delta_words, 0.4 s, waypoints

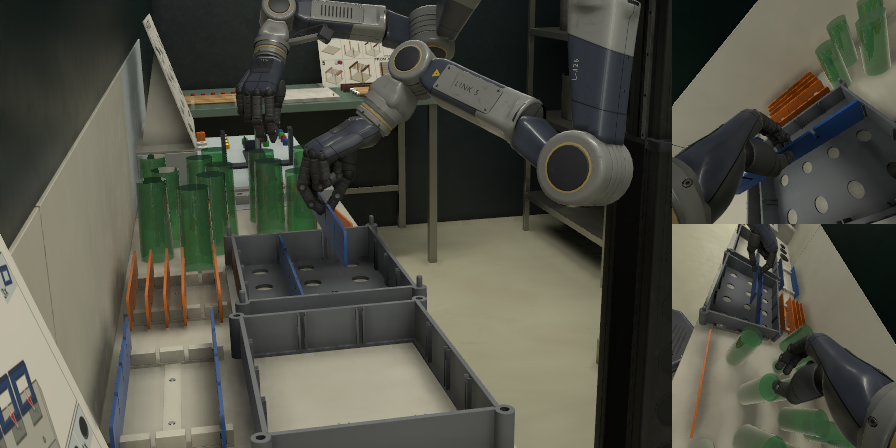R -127 283 1609, 0 100 0, -27 0 -96, 14, tips 15 32 125, 24 61 125, 6 61 125, -10 40 66, -21 39 60. L -26 333 1274, -12 99 -5, 98 13 17, 0, tips 16 -40 123, 23 -55 125, 7 -55 124, -10 -43 56, -22 -42 51. Base. Camera 475, -1 27 96, 100 3 0

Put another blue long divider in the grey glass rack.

R right 0 close 1t500500500i500500500m500500500r500500499l499500500 L right 17 down 31 away 33 tipaway 0t501489496i499507497m499505498r500500500l501501500 B500500500
